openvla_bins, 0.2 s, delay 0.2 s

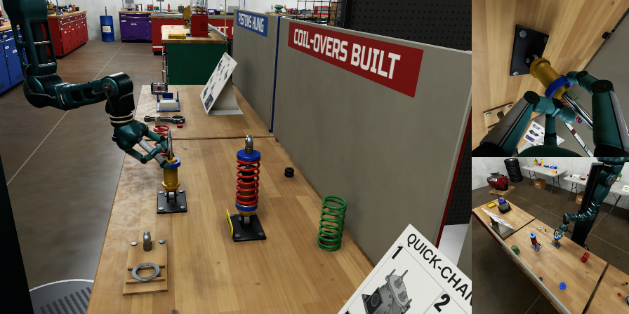R -208 20 1112, 67 69 28, 74 -62 -26, 56, tips 0 29 107, 34 20 155, -34 20 155. Base. Camera 566, 3 -93 -38

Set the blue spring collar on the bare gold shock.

128 138 132 128 128 128 71 128 128 128 128 128 128 128 128 128 128 128 128
